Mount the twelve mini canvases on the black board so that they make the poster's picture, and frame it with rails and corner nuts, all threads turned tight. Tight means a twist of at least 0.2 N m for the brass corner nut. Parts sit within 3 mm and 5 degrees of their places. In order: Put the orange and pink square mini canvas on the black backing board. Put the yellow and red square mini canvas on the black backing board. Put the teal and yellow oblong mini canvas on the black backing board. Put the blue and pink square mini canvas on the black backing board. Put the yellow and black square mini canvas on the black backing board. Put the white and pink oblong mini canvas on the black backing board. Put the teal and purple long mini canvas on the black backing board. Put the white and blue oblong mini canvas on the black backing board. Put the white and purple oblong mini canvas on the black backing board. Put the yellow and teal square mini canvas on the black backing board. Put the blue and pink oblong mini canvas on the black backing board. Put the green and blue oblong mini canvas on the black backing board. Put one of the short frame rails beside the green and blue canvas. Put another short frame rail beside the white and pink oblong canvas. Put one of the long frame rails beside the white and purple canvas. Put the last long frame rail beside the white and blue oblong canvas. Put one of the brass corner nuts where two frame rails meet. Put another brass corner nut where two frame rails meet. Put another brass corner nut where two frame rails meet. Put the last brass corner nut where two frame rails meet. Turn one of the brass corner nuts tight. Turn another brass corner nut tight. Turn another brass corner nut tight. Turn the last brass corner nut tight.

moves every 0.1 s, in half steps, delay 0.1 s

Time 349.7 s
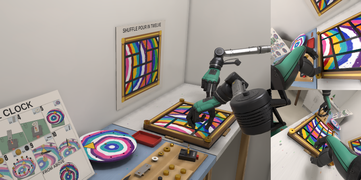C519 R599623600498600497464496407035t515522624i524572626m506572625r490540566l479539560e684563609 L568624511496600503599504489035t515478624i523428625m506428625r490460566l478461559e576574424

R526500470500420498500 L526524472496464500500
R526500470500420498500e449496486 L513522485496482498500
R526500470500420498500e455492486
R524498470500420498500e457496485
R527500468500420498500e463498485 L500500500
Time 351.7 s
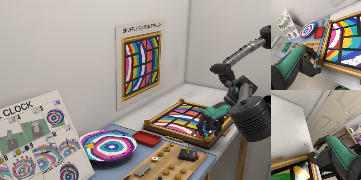C519 R620626577502600502596497528035t515522624i524572626m506572625r490540566l479539560e662549603 L572628506497600500599503512035t515478624i523428625m506428625r490460566l478461559e577577426

R496502496 L498500500
R492508493 L494502500
R494512494502500498500 L494508498
R498516498 L498514498
R500518500500500500500 L500518500
R500516500 L502516502
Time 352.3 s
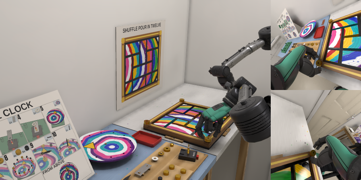C519 R619629576503600503596496527035t515522624i524572626m506572625r490540566l479539560e660551601 L572630505497600500599503512035t515478624i523428625m506428625r490460566l478461559e577578426

R500510500 L502512500
hold
R500502498
hold
hold
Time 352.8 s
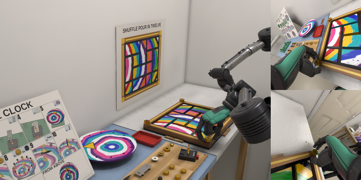C519 R619631576503600502596497527035t515522624i524572626m506572625r490540566l479539560e660552601 L572632505497600500599503512035t515478624i523428625m506428625r490460566l478461559e578578426

hold
R500498502t500504500i500494500m501495500 L500500500500502502500t500496500i500505500m500505500
hold
R500498500i500494500m500495500 Li500505500m500505500
Rt500503501i500494500m500495500 Lt500497501i500505500m500506500
Rt500503501i500494500m500495500 Lt500497501i500505500m500505500
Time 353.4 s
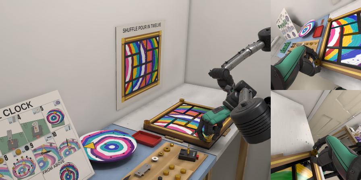C519 R619631576503600502596497527025t515526624i524565626m506566625r490540566l479539560e660552601 L572632505496600500599504511025t515474624i523434626m506434626r490460566l478461559e578578425

Rt500504500i500493500m500495500 Lt500496500i500505500m500506500
Rt500506500i500499500m500500499 Lt500494500i500501500m500500499
Rt500506499i500500499m500501499 Lt500494499
Rt500503499i499495498m500497499 Lt500497499i500503499m500504498
R500500500500508500500t500505498i499491498m500493499r500501499l500500498 L500500500500508500500t500494498i500506498m500507498r500500498l500500499
R502498500500546500500t501509497i498489497m499491497r500500497e509504507 L500500500500546500500t500493498i499507498m500508498r500500497l501500497
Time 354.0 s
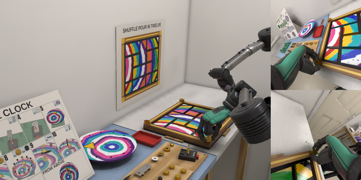C519 R619631576503600502597496526019t515530624i524563626m507565626r490540566l479539559e660552601 L572632505496600500600504509019t515471624i524437626m507436625r490460566l478461559e578578425

R500498500500588502500t501511497m499492497l501500497 L500500500500588500500
R500498500500610502500i498492498r500500497 L502500498498610500500t501492498r500500497e512418403
R500498500500614502500m500495498r500500497l501501497 L502500498498616500500t501490497r500500497l501500498
R500498500498614500500r500500497e562508527 L502502498498614498500t501488497l500500498
R502498502498610500500r500500497l500500498 L502502496500612496500i500505499m499506498r500500497l500500498
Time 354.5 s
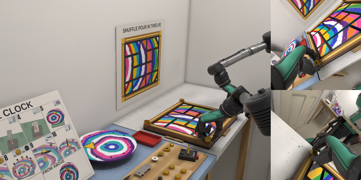C519 R620631576502600500581498441017t515530624i524561626m506562625r490540561l479540555e670556606 L572633505497600500570502428018t516471624i523439625m507437625r490460561l479461555e581561405

R502498502500594502500r500500497l500500498 L500502496502598496500r500500497l500500498
R502498500500578502500e567498521 L498502498502580498500t500489497l500499498
R500498500500568502500r500501497l500501498 L498502498500570498500r500499498l500499498
R500498500498568502500 L498502498500568498500
R502498500498568502500 L498502500500570498500
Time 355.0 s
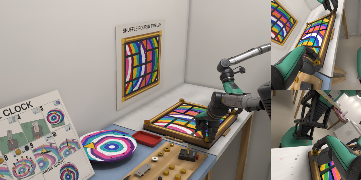C519 R620631576500600498522498402017t514530624i524561626m506563625r490541557l479541552e687556611 L572633505499600501504501400017t516470624i524439625m506437625r490460558l479460553e582555402

R502498500500568502500t503512497m500495499r499501499l500501499 L498500500500570500500r500499499l500499499e480500527
R502498498500574500500 L496500500500576498500
R502500498500590500500e578480504 L496500500500592498500
R502500498500600502500r500502499l500500499 L496500502500604498500i498506498r499499499l500499499
R502500498500594502500 L496498504500598498500
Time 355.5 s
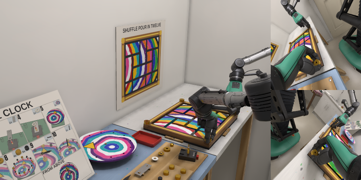C519 R620632575498600499451498413017t514530624i524561626m506563626r490542556l478542551e706553613 L571633505501600501436501423017t517470624i524438626m506437625r490459557l478458551e575558412

R502500498500582502500 L496498504500584498500
R502500498500574500500 L496498504500576500500t498489497r500498499e472510570
R502500496500570500500 L496498504498572500500
R502500496500566500500 L496498504498568500500
R502500496500566500500 L496498506498566500500
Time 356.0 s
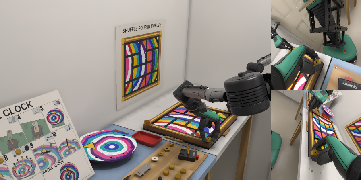C519 R620632576497600501407498463017t514530624i524561626m506563626r490543556l478542551e716551611 L571632505502600500402502480017t517470624i524438626m506437625r490457556l478458551e569561428

R502500496502570500500 L496498506500570500500t496489497
R502500496502576500500 L496498506500576502500e486494571
R500500496502582500500 L498498506498582502500
R500500498502592500500t505511497i498491497m500493497 L498498506498594502500e490488575
R498500498502606502500 L499498508498606500500
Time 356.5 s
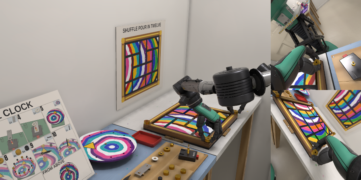C519 R620631576497600503405496531017t514531624i524561626m506564626r490543556l478542551e714557611 L571633505501600499412502547017t516469624i524437626m506436626r490457556l478458551e567560445

R498500498502614502500 L499498508498612500500
R498500498502614500500e391566485 L501498508498614500500e497470560
R500498498502598498500 L502498506498598502500e496456548
R500498498502574498500 L502498504498574502500e497452538
R500498498502544498500 L502498504498544500500
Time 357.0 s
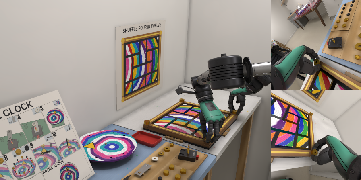C519 R619631576497600505463495593017t515530624i524561626m506563626r490543556l478542551e692572607 L571633506499600497479503598017t514469624i524437626m506435626r490457556l478458551e566553457

hold
L502498502500504500500
hold
Rt503509498i499492498m500495498 Lt500492498
R500498498500500500500t501504499i499497499m500498499 L504498502t500497499i500503499m500503499
R502498502500498500500t500499500i500501500m500501500 L504498500502496500500t500501500i500499500m500499500
R502498502500464498500t500499500m500501500 L504496500502462500500e499500492
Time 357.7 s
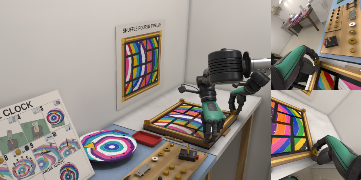C519 R619631576498600505471495596018t515530624i524562626m506564626r490543556l478542551e690573606 L571632506499600497487503599018t515470624i524437626m506435626r490457556l478458551e566552458

R502496502500420498500t500498500i500502500m500502500 L502496498500420500500t500501500i500498500m500498500
R504498502500392500500t500498500i500502500m500502500 L500496498500392500500t499502500i500498500m500498500
R504498500500384500500t500496500i500505500m500504500 L500500498502386500500t500505500i500495500m500496500e498514448
R504500500500382500500t500495500i500507500r500499502l500499501 L500500498502384498500i499495500m500497500r500501502l500500503
R504500500500382500500t500497500i500505499r500498506l501498505e574438500 L498500498502386498500r500502506l500501504
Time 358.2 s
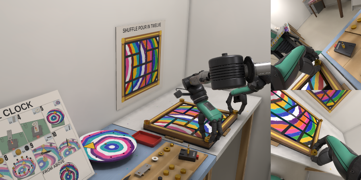C519 R620631576498600504413496549026t515526625i524566626m506568626r490543556l478542551e712560611 L571632505501600498422502562026t514473624i524433626m506431626r490457556l478458551e565555448

R504498502500398502500t500499500m501501500r500498504l500499504 L498500496500400498500i500499499r500502504l501503506
R500496502498418502500t500501500r500498507l501499506 L500498498500418500500m501501499r500502506l500502503
R502500504498430502500i500499500 L502500498502430500500t501500500i500501500r500501505l500500502e509496439
R500500506500432502500i500499500r500500504l501499504 L502500498502434500500r500501505l501501503
R500500506500434500500r500500502l500500502 L502500498502436500500r500500502
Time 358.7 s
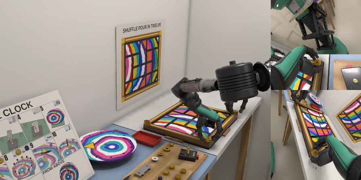C519 R620632576497600501404498472030t515524625i524569626m506569626r490540564l479539558e717551611 L571632505502600500401502488029t515475624i524431625m507431625r490460564l478460556e567555431

R498498502500436500500 L502500498502436500500r500500501
R500498502500436500500r500500501l500500501e465494507 L502500498502436500500l500500501
R500500502500426500500 L502500498500428500500r500500501
R500500502498412498500e437504507 L502500498500416500500e527484434
R498500500498408498500 L502500498502410500500
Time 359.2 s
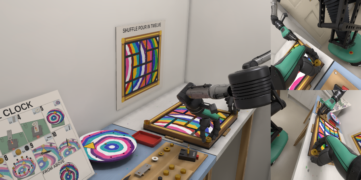C519 R620631576497600500438498422030t515524625i524569625m507569626r490540566l478539560e707551613 L571632505502600501426502433029t515475624i523431626m507431625r490460566l479461559e573553415

R496498500498414500500 L502500498502414500500
R500500500500420500500 L502502498500420500500
R500500500500424500500e428502496 L502500498500426502500
R500500502500430498500 L502498500502430502500
R498500502500434498500 L502498500502432500500
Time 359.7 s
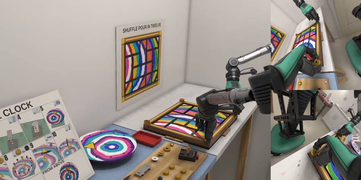C519 R620631576499600497506498400030t515524625i524569625m507569626r490540566l478539560e689553612 L571633504500600501488501401029t515475624i523431626m507431625r490460566l479461559e580551404

R498500502502436498500 L502500502502434500500
R498500500502432500500 L502500502500432500500
R498500500500428500500e437498481 L500498502500426502500
R500500500500424498500 L498498502502422502500
R498500500502414498500 L498498502502412502500
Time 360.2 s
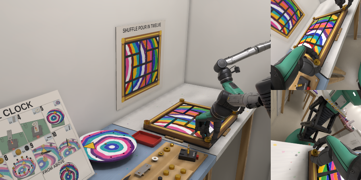C519 R620631576501600498562497422030t515524625i524569625m507569626r490540566l478539560e674553608 L572632505499600502548502412029t515475624i523431626m507431625r490460566l479461559e581554403

R498502498502400500500e434494473 L500500502502396500500
R498500498502388500500 L500498502500386502500
R498500500502384498500e446482474 L500500502500382502500e459560607
R498498500502398498500 L500498502498396502500
R500500498502420500500 L500498502498420500500
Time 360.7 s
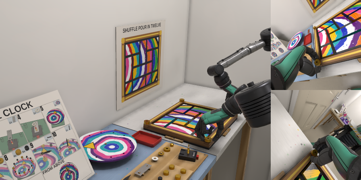C519 R619631576503600501600497502030t515524625i524569625m507569626r490540566l478539560e660551602 L572632505497600503599504486029t515475624i523431626m507431625r490460566l479461559e573566423

R502500498502450500500 L502500500496450500500
L502500498496476500500
R500498500500496500500
R500500500
hold
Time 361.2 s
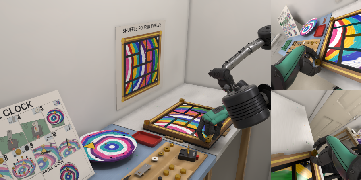C519 R619631576503600502595496531030t515524625i524569625m507569626r490540566l478539560e659550601 L572632505496600500599504516029t515475624i523431626m507431625r490460566l479461559e572570429

hold
R500500498t500504500i500496500m500495500 L500502500t500497500i500504500m500503500
R500500496500502500500t500506500i500495500m500494500 L500502502498502500500t500495500i500506500m500505500
Ri500494500m500494500
Rt500505500i500494500m500498499 Lt500496500i500506500m500505500
Rt499500500i500494500 L500500500t500496500i500501500m499500500
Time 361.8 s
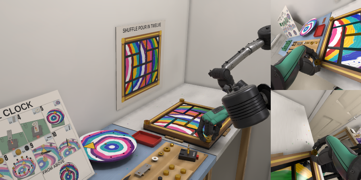C519 R619631576503600502595496530021t516529625i524564626m507565626r490540566l478539560e659550601 L572632505496600499599504515021t515471624i523436626m507435625r490460566l479461559e572570430

R500500500500508500500t500504499i499498499m500496498 L500500500500508500500t500498499i500502499m499501499
R500500500500546500500t500508497i499497498m500493498r500500497l501500497e508504505 L500500500500546500500t500494498i500504498m500503498r500500498l500500499
R500500500500586502500 L500500498500588500500t501491497i499507498m500506498r500500497l501500497
R500498502500610502500t501508498i499497499m499495499r500500497 L500500496500612500500i499505499e526436396
R502498502500616500500t502508498i499496499m499494498r500500497l501500497 L500500496500616500500t500490498i499505499r500500497
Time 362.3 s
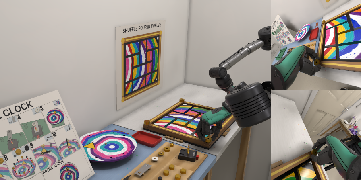C519 R619631576503600501600497491018t515530624i524563625m507564626r490540563l479539557e663552603 L571633505497600500597503475018t516470624i524438625m506436625r490460564l479461558e575563417

R502498500498616500500t502509498i499495499m499493498r500500497e564510529 L500500496500618498500r500500497l501500497
R502500500498612502500t502510497m500493497 L500502496498616498500
R500498500500596502500t501511497r500500497l500500498 L500502496500598498500t499490497r500500497
R502498500500578502500l500500498e563498521 L498502496502578498500r500500497l500500498e505472484
R502498500498566502500m500494498r500501497l500500498 L498502496502568498500
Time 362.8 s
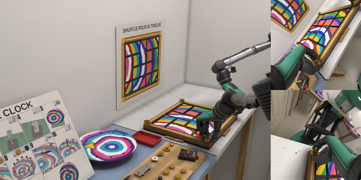C519 R620631576501600499551498414017t515530624i524563625m506563625r490540560l479539554e680554610 L572633505498600500537501407018t516470624i524438625m506436625r490460560l479461554e581552403

R502498500498562502500t501509498m500495499l500501498 L498502498500566498500
R500498500500562500500t501510497m500495498 L498502498500564498500r500499498l500499499
R500498500500562500500t501507498i499497499m500496498r499501499 L496502498500564498500
R500498498500562502500m500495498l500501499e560492507 L498502500500564498500
R502498498500572502500r499501499 L498500500500574498500r499499499l500499499
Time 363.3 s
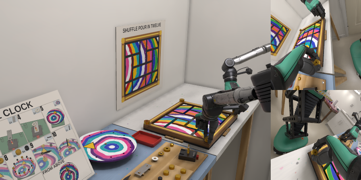C519 R620631576500600498498498400018t515530624i524563625m506564626r490541557l479540552e694553613 L572633505500600501481501402018t516470624i524438625m506436625r491459557l479460552e578549407

R502498498500586502500r500502499 L498500500500586498500e468506554
R502500498500590502500t501508498l500501500e574482500 L498500502500592498500
R502500500500584502500t502509498i499496499 L498498502500586498500r500499499l500499499
R500498500500576500500t502511498i499495499 L498498504500578498500
R500498498500572500500t502511497m500494498 L498498504500574498500
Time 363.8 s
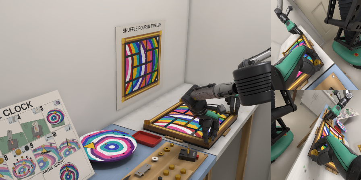C519 R620632576497600500432498427018t515530624i524563625m506563626r490543556l478542551e711550612 L571633504502600501421502439018t516470624i524438625m506436625r490458556l478459551e570552421

R500498498500568502500 L498498504500570500500e479504567
R502500498498564502500 L498498504498566500500
R502500496498562500500 L498498504498564500500
R500500496500566500500 L498500504498568500500
R500500498500576500500 L498498504500574500500e488498571
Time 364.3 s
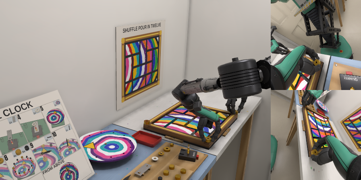C519 R620632576497600501403497477017t514530624i524562626m506564626r490543556l478542551e717551611 L571633505502600499400502494018t516470624i524438626m506436625r490458556l478458551e566553436

R500500498500582500500 L500498506500580500500t498491497r500499500
R498500498500592500500 L500498506500592500500
R498498498500606500500 L500498506498604500500e498494576
R498498498500616500500 L502498506498614500500
R498500500502618500500 L502498506498616500500e503482562
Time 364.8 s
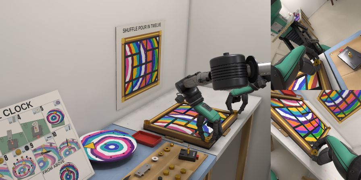C519 R620631576496600503416495554017t514530624i524562626m506564626r490543556l478542551e705561611 L571633505502600498426503567018t516469624i524437626m506436625r490457556l478458551e565552453

R498498500502602498500 L504498504498602500500
R498498498502580498500 L504498504498580500500
R500498498502552498500e447526484 L504498502498552500500
hold
Rt504511497i498495498 Lt497492498i499506498
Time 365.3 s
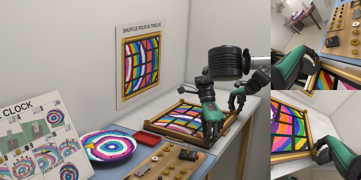C519 R619631576497600505471494596018t514530624i524562626m506564626r490543556l478542551e689571607 L571633506500600496486504599018t516469623i524437626m506436625r490457556l478458551e566549460

hold
Rt504508498i499496498m500495498
R500498500500502498500t501504499i500498499m500498499 Lt499496499i499503499m500502499
R500498502t499500500i501500500m500501500 L502496500502498500500t501500500i500499500m500499500
R502498502500474500500t499499500i500501500 L502496500502470500500t501501500i500498500
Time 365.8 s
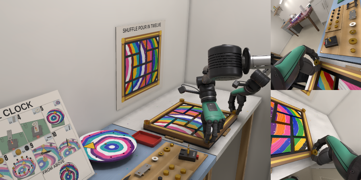C519 R619631576498600506472494596019t515530624i524563625m506564626r490543556l478542551e688571607 L571633505500600496487504599018t515470624i524437625m506435625r490457556l478458551e566549460

R502498502500430500500t500499500i500502500m500502500 L502496500502426500500t501502500i500498500m500498500e498510478
R504498502500396498500t500498500i500503501m500502500 L500498498500396500500t500502500i500498500m500498500
R504498500500384498500t500497500i500504501m500504500 L500498498500386500500t500503500i500497500m500497500
R504500500500384500500t500496500i500505500m500504500r500500503l500500502 L500500498502386500500t500502500i500497500e497510438
R504500500500386500500r500500504l501498505 L500500496502388500500t500501500m500499500
